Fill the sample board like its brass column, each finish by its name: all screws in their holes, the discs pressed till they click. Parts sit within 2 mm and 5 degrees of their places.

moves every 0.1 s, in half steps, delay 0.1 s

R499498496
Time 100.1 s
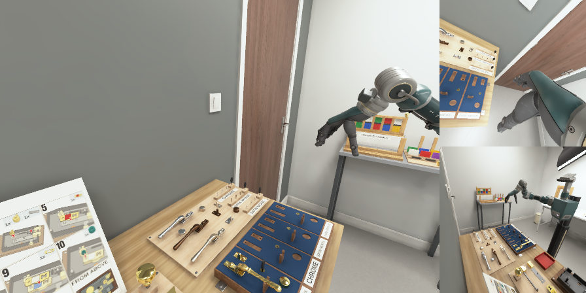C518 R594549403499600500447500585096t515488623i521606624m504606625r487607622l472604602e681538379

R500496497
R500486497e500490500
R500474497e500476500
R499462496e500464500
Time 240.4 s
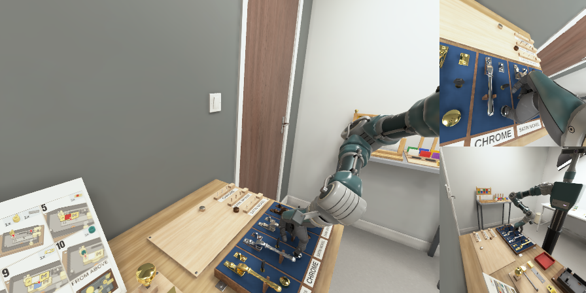C518 R552611367499600498461501592021t512522623i515573625m507543574r490540566l479539560e614540404

hold
Rt506499502
hold
Rt506499502
R503522500t507499502
R503506500
R502482499506498501500t503503501i500497501
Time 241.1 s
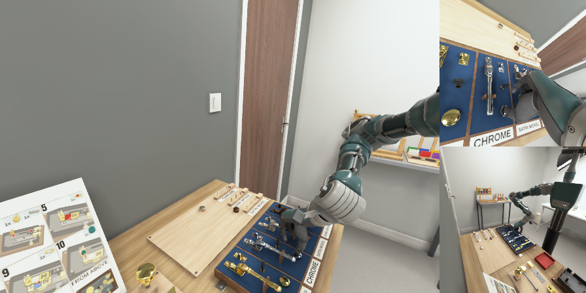C518 R552611367500600498461502592021t514522624i515573625m507543574r490540566l479539560e614539404

R497454497504492502500t500505500
R493446495503482500500i500496500
R491462495500470500500t498505499i500496499
R488484495498462501500t499501499
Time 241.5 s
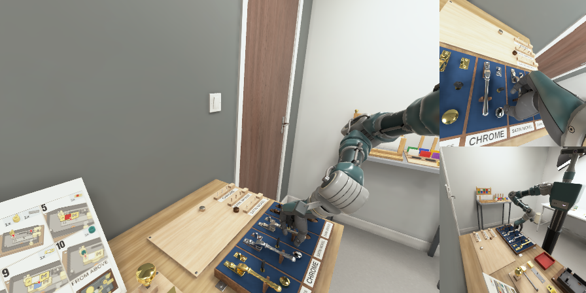C518 R551603367500600500453501588015t516526625i515569626m507543574r490540566l479539560e617535406

R486494496497460500500i500498500
R487498497499460498500t500499500e523466507
R487500497499460498500e523466507
R486500496497460500500
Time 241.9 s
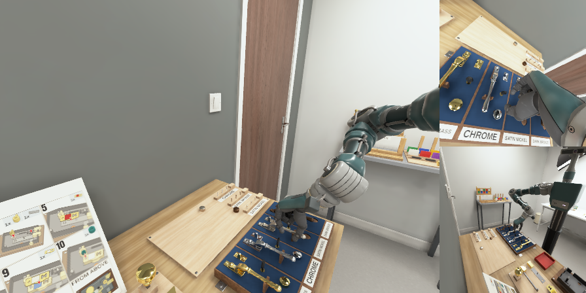C518 R548602367502600498429502571014t515527624i515567625m507543574r490540566l479539560e621528407

R488500495497462500500
R488500495497462500500
R486500496497460497500
R486498496497460497500
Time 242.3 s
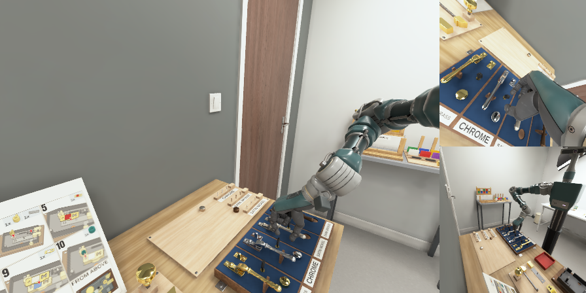C518 R546602367503600497412504548014t515527624i515567625m507543574r490540566l479539560e625524408

R486498496499462498500
R486500496499462498500
R486500496499460498500
R486498496499460498500
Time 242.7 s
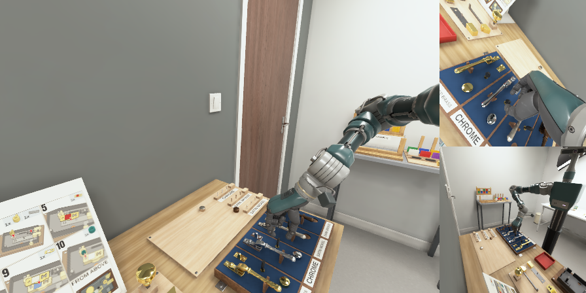C518 R543602366506600497402507521014t515527624i515567625m507543574r490540566l479539560e626521408

R485498494497462497500
R485500494497462497500
R486500496499460498500e484482505
R488500495500460497500e482484507
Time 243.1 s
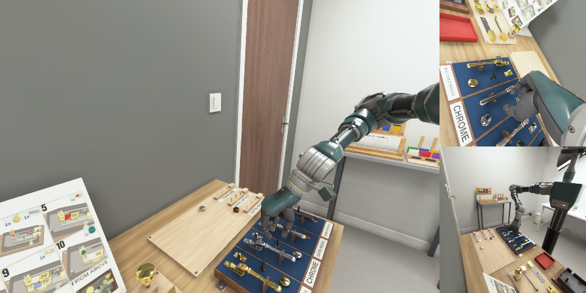C518 R539602366509600498401509492014t515527624i515567625m507543574r490540566l479539560e623519409

R488498495500460497500e478488505
R486500493500460497500
R486498496500460497500
R488500495500460497500
